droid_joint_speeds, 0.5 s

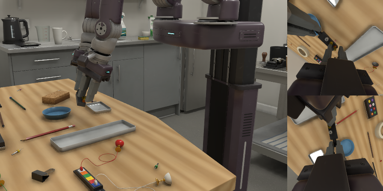R joints -17 41 31 100 -43 -21 -33, 452 -12 112, 30 34 -89, 95 1 32, 12. L joints -12 29 50 92 -35 -13 -92, 444 75 107, 31 -20 -93, -59 73 -36, 24. Torso joints 815. Base. Camera 545 968 355, -30 -91 -27, -95 31 0

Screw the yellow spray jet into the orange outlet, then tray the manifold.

[0.00, 0.00, 0.00, 0.00, 0.00, 0.00, 0.00, 0.93, 0.01, -0.10, -0.03, 0.12, -0.04, 0.01, 0.03, 0.73, 0.000, 0.000, 0.000, 0.000]
